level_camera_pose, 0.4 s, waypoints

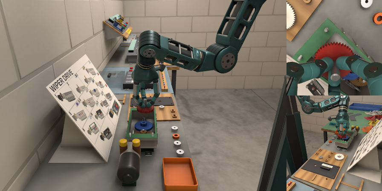R 2 351 749, 0 100 0, 22 0 -98, 6, tips 0 -10 152, 10 6 152, -10 6 153. Base. Camera 1329, -1 39 92, 100 2 0
R501588437500600500522500402006t500500500i500500500m500500500 B500500500

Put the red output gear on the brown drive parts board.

R517586466500600500522500402000t500511494i482490489m518489489
